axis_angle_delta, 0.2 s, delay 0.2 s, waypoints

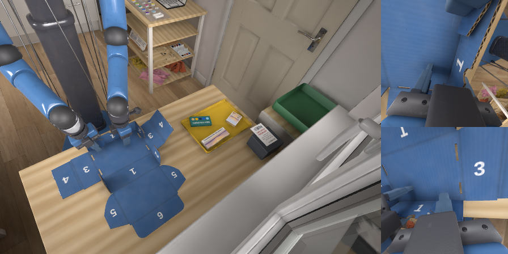R 420 -80 40, 10 26 -96, -1 -97 -26, 0. L 416 36 16, -6 0 -100, -100 0 6, 53. Base. Camera 953 -127 834, -41 45 -79, 60 79 14

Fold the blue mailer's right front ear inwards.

right position: 1.7 -0.9 0.1; rotation: -0.33 0.47 0.82 1.4
left position: 0.1 0.1 -1.0; rotation: -0.03 0.99 0.11 1.5; gripper: 5.2
base: 0.0 0.0 0.0
